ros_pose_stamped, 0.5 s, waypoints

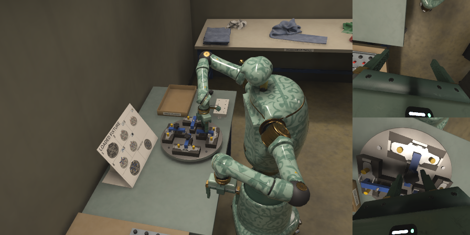R 368 -146 947, 0 0 -100, -26 96 0, 47. L 341 451 1045, 0 0 -100, -94 34 0, 110. Base. Camera 453 1275 2126, 4 -79 -61, -100 1 -9
right_pose: {position: {x: 0.3677, y: -0.1461, z: 0.9470}, orientation: {x: -0.133, y: 0.991, z: -0.001, w: 0.000}}
right_gripper: {position: 0.0475}
left_pose: {position: {x: 0.3410, y: 0.4507, z: 1.0452}, orientation: {x: -0.573, y: 0.820, z: 0.000, w: 0.002}}
left_gripper: {position: 0.1100}
base: {forward: 0.0000, left: 0.0000, turn_left: 0.000}

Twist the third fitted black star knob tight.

right_pose: {position: {x: 0.3676, y: -0.1453, z: 0.9469}, orientation: {x: -0.091, y: 0.996, z: 0.000, w: 0.000}}
right_gripper: {position: 0.0003}
left_pose: {position: {x: 0.3411, y: 0.4509, z: 1.0451}, orientation: {x: -0.573, y: 0.820, z: 0.000, w: 0.002}}
base: {forward: -0.0001, left: 0.0000, turn_left: 0.000}
